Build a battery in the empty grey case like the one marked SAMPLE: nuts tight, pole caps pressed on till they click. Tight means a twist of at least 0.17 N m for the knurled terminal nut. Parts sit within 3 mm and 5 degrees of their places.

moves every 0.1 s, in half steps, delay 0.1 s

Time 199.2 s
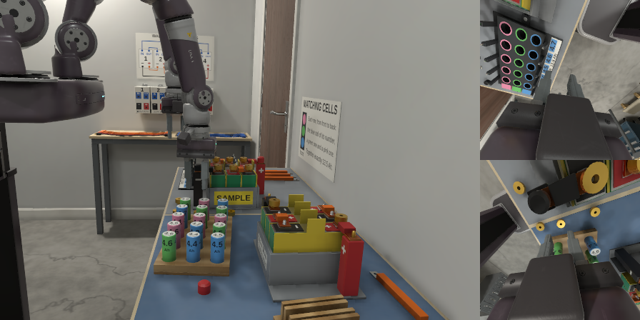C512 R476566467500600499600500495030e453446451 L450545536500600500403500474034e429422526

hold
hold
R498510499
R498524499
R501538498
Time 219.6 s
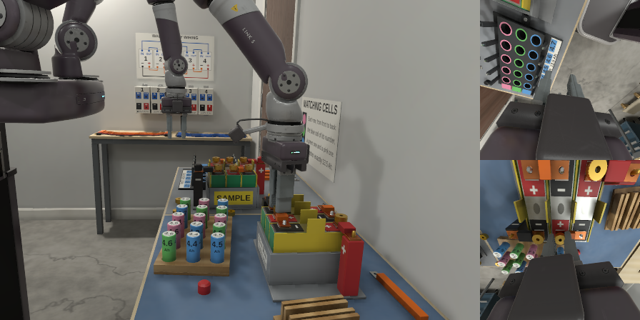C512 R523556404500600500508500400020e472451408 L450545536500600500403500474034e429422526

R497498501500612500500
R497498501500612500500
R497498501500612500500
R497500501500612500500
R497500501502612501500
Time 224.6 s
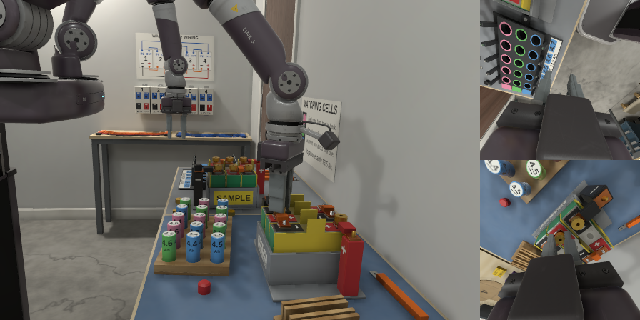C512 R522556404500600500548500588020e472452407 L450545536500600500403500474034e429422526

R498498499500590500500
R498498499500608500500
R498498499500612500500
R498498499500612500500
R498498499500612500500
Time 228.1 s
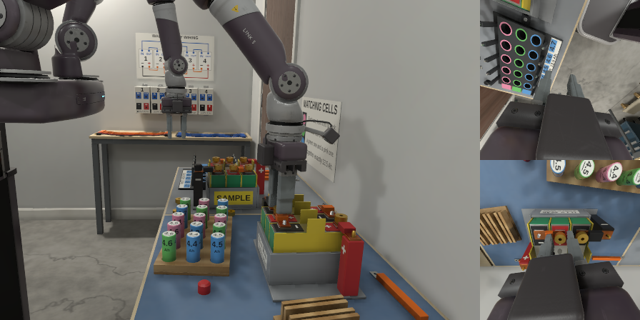C512 R522556404500600500471500596029e472452408 L450545536500600500403500474034e429422526

R497496501501410498500
R498496499501392498500
R498496499500388500500
R498498499500388500500
R498498499500388500500
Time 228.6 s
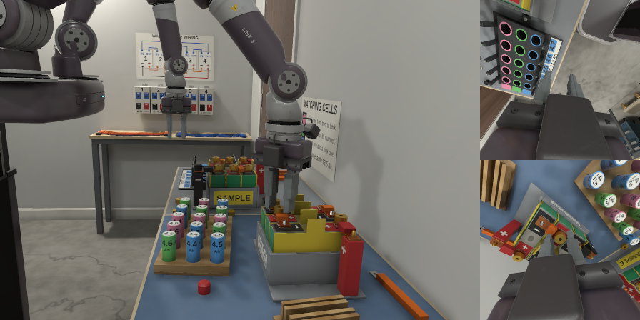C512 R522556404500600500408500540029e472451408 L450545536500600500403500474034e429422526

R498498499500388500500
R497498501500386500500
R497498501500386500500
R498498499500388500500
R498498499500390500500
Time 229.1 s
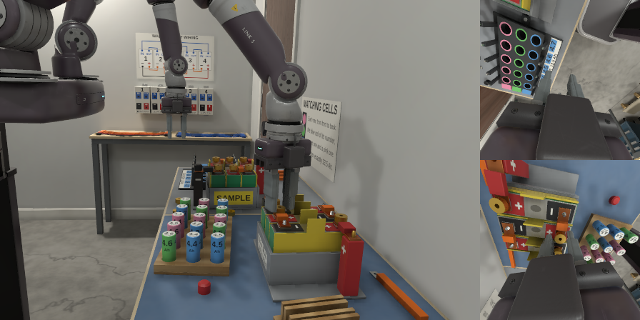C512 R522556404500600500420500439029e472451408 L450545536500600500403500474034e429422526

R498498499500388500500
R498498499500388500500
R498496499500388500500
R497498501500388500500
R497498501500386500500
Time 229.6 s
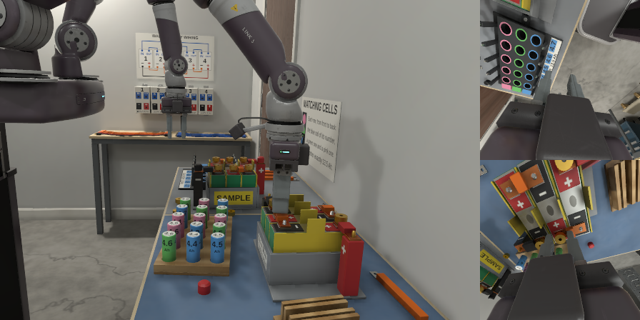C512 R523556404500600500513500401029e472451408 L450545536500600500403500474034e429422526

R498498499500386500500
R498498499500388500500
R498498499500388500500
R498498499500386500500
R498498499500388500500
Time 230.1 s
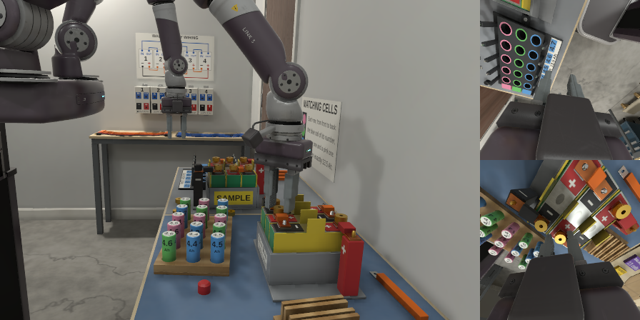C512 R523556404500600500593500463029e472452407 L450545536500600500403500474034e429422526

R497498501501388498500
R497498501501388498500
R498500499500388500500
R498500499500388500500
R498498499500396500472
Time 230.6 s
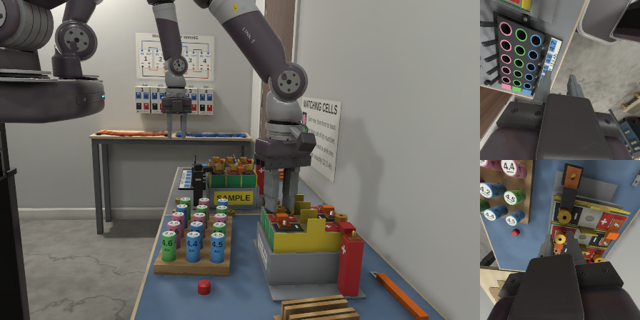C512 R522556404500600500578500563029e472452408 L450545536500600500403500474034e429422526

R498498499500436500500
R497498501501476498500
hold
R497498501500508500500
R497498501500546500500
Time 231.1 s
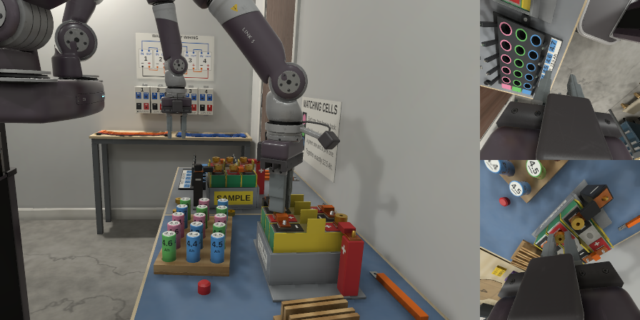C512 R522556404500600500548500588020e472451408 L450545536500600500403500474034e429422526

R497498501500586500500
R497498501500606500500
R497498501500610500500
R497498501500608500500
R497498501500608500500
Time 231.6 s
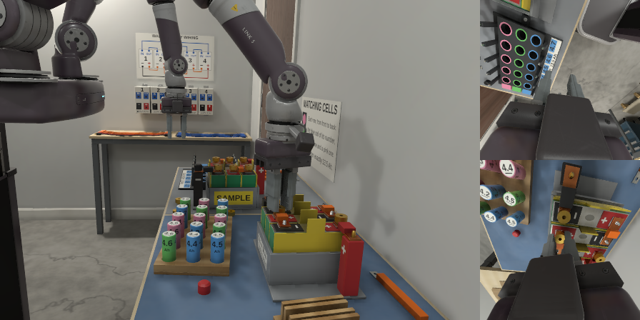C512 R522556404500600500597500523019e472451408 L450545536500600500403500474034e429422526

R498498499500608500500
R498498499500608500500
R499498502500606500500
R499498502500608500500
R500498500500608500500
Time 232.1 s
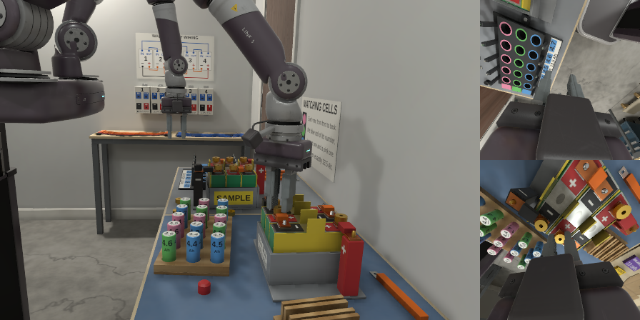C512 R522556404500600500571500430019e472451408 L450545536500600500403500474034e429422526

R498498499500608500500
R500498500500608500500
R500498500500610500500
R500498500501608498500
R498498499501600498500
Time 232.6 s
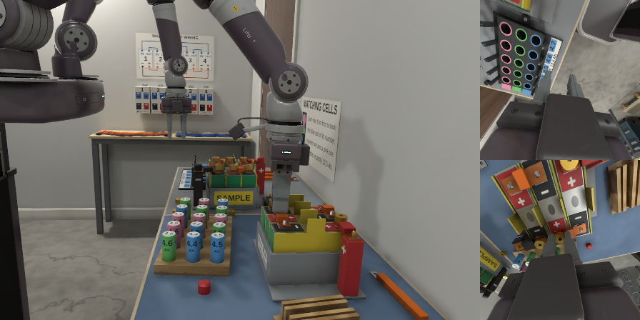C512 R522556404500600500477500403019e472452408 L450545536500600500403500474034e429422526

R498498499500564500500
R498498499500524500500
hold
hold
R498498499500536500500
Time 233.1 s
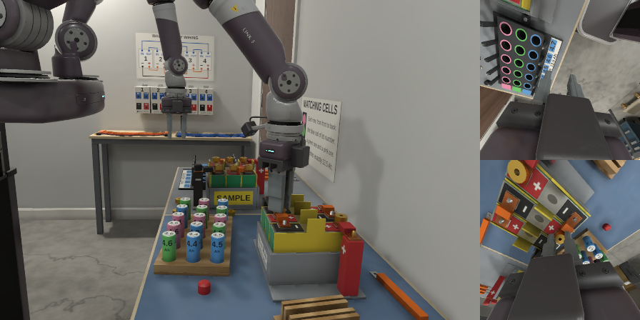C512 R522556404500600500443500418019e472452407 L450545536500600500403500474034e429422526

R498498499500566500500
R498498499500550500500
hold
hold
hold
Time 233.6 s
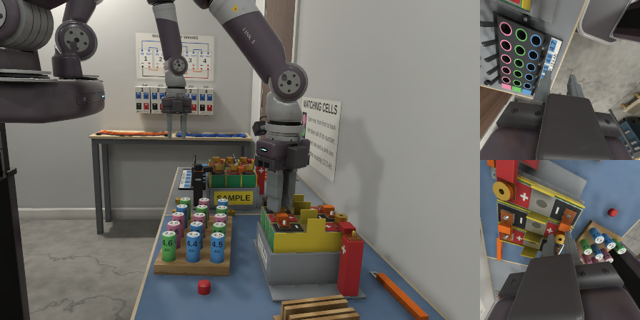C512 R522556404500600500421500439020e472452407 L450545536500600500403500474034e429422526

R498498499498520499500
R498498499498536499510
R497498501500528500500
hold
hold
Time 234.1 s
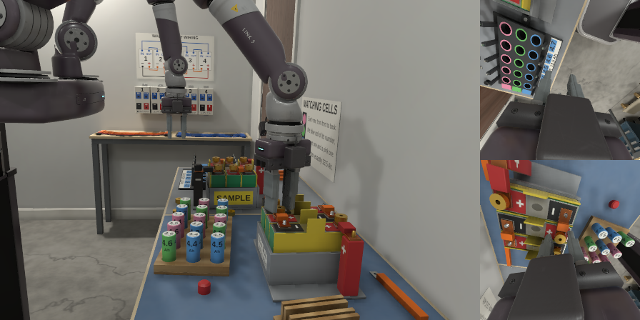C512 R522556404500600500412500453030e472452408 L450545536500600500403500474034e429422526

hold
hold
R495480502
R491464507500494500500
R474458524500472500500
R455460544500448500500
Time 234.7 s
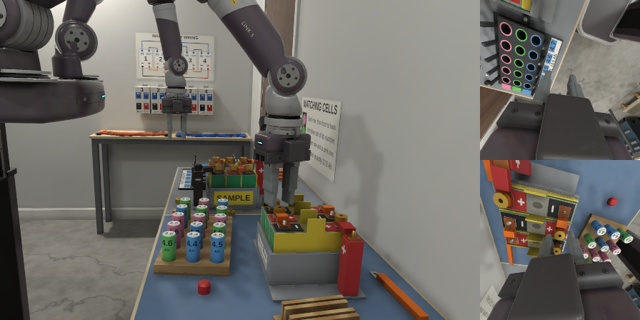C512 R521551406500600500414500450030e469445409 L450545536500600500403500474034e429422526

R435474565500426500500
R419488581500408500500
R414496587499402502500
R410498592501398503500
R409500589501400503500
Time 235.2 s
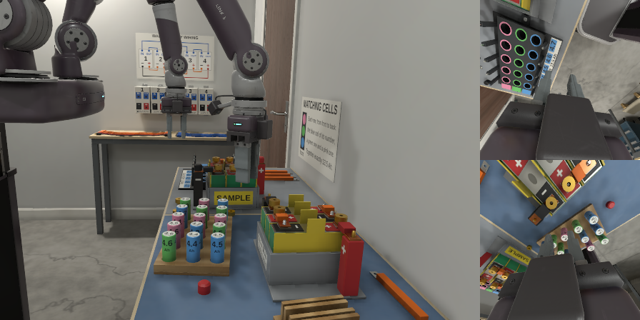C512 R502547426501600499473500404030e459433422 L450545536500600500403500474034e429422526

R410500587502400501500
R412498588502400501500
R412498588499400502500
R412504588499400502500
R412512586501400503500
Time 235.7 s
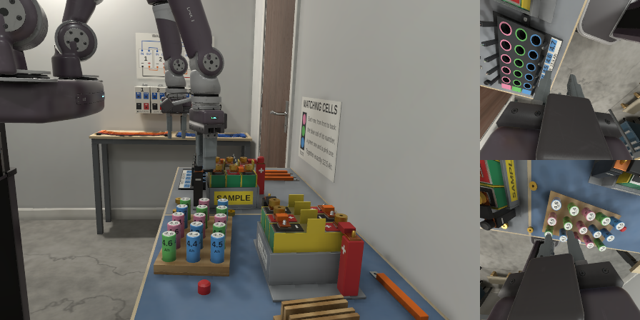C512 R479547450501600499562499422030e448429438 L450545536500600500403500474034e429422526

R422534575501404503500
R435556564502410501500
R456572540502430501500
R473580523502450501500
R487584510502474501500
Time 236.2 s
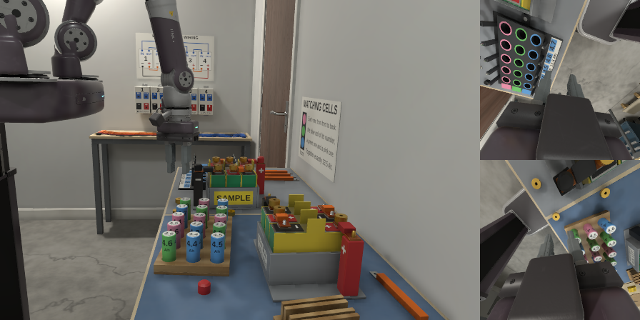C512 R463561467501600499599499487030e445440453 L450545536500600500403500474034e429422526

R495582502502492501500
R496562498502498501500
R497540497
R497518497
hold
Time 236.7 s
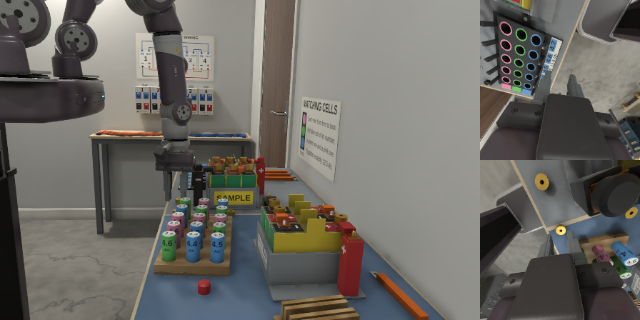C512 R462577468500600500600500495030e449453457 L450545536500600500403500474034e429422526

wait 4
R499500497
hold
R499498497
hold
hold
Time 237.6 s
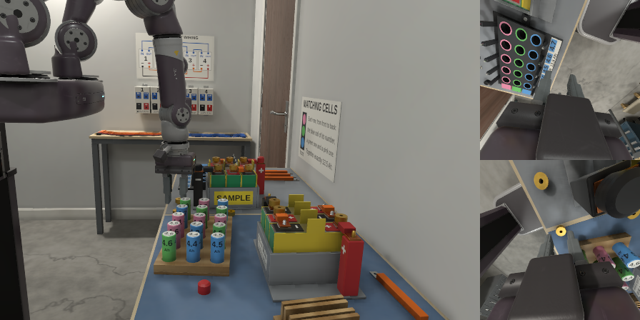C512 R462577468500600500600500495030e449453456 L450545536500600500403500474034e429422526

R500514500
R504528502
R504530502
R500524500
R498512499
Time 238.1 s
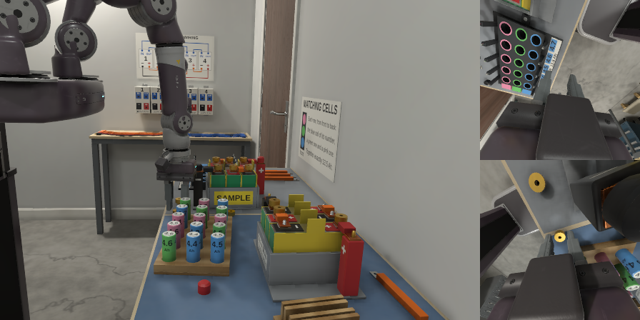C512 R463584468500600500600500495030e450459458 L450545536500600500403500474034e429422526

hold
hold
R499498497501500498470
hold
R498498499500500500500
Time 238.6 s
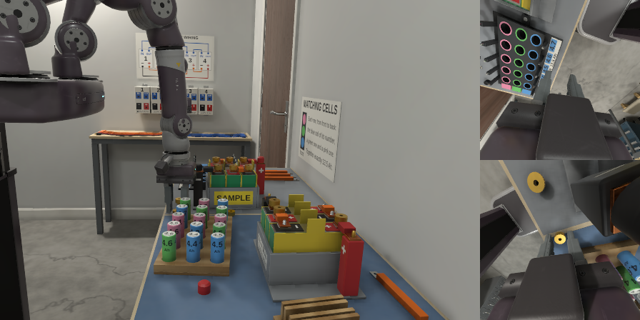C512 R463584468501600500600499495030e450459458 L450545536500600500403500474034e429422526

hold
hold
R499500497
hold
hold
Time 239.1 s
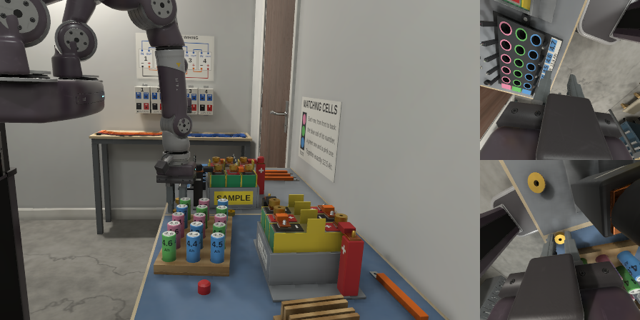C512 R463584468500600500600500495020e450459458 L450545536500600500403500474034e429422526

hold
hold
R499484497
R499462497
R498430499
R500404500
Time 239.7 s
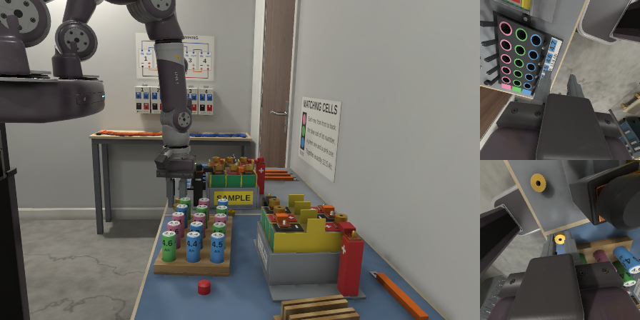C512 R463576468501600500600499495020e448452456 L450545536500600500403500474034e429422526

R502390494499494502500
R507388488499486502500
R522402470499478502500
R539416451499470502500
R555444432500466500500
